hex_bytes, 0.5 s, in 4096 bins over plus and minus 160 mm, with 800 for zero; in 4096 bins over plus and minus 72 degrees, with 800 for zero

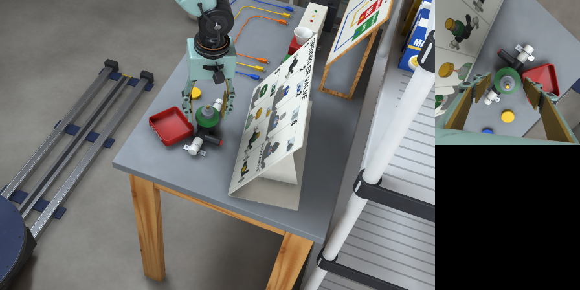R 28 1007 933, -1 100 0, -99 -1 -14, 88. Camera 1083, 4 78 63, 100 -6 0

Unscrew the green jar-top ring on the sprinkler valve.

80D7FF8257FF7FA816AF4
